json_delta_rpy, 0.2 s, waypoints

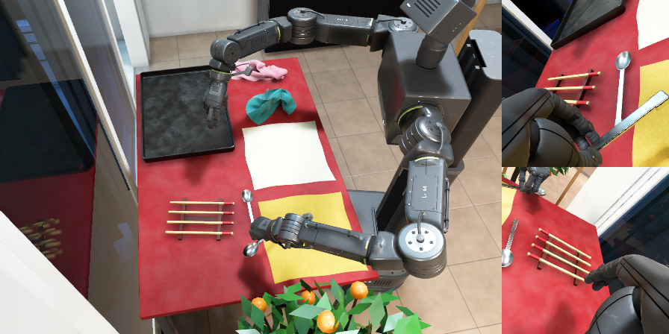R 621 18 216, 0 0 -100, 29 96 0, 81, tips 13 -11 103, 20 89 104, 5 90 105, -8 34 55, -18 32 50. L 460 362 87, 0 0 -100, -80 60 0, 5, tips 12 -31 104, 20 -48 105, 5 -49 105, -9 -36 47, -18 -35 43. Base. Camera 472 901 1161, 3 -59 -81, -100 -6 1

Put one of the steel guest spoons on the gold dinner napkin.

{"right": {"position": {"x": 0.1, "y": 0.0, "z": 0.1}, "thumb": {"thumb_x": -0.2, "thumb_y": 0.3, "thumb_z": 0.1}, "index": {"index_x": 0.1, "index_y": 0.1, "index_z": 0.0}, "middle": {"middle_x": 0.1, "middle_y": 0.0, "middle_z": 0.0}, "ring": {"ring_x": 0.0, "ring_y": 0.1, "ring_z": 0.0}, "little": {"little_x": 0.3, "little_y": -0.1, "little_z": 0.3}}, "left": {"position": {"x": -19.4, "y": -9.4, "z": -9.0}, "rotation": {"roll": 0.0, "pitch": 0.1, "yaw": 10.5}, "grip": 0.00, "thumb": {"thumb_x": 2.4, "thumb_y": -14.2, "thumb_z": -5.1}, "index": {"index_x": -1.6, "index_y": 8.8, "index_z": -3.5}, "middle": {"middle_x": -0.5, "middle_y": 6.7, "middle_z": -2.9}, "ring": {"ring_x": -0.2, "ring_y": -0.2, "ring_z": -0.1}, "little": {"little_x": 0.3, "little_y": 0.0, "little_z": 0.0}}}
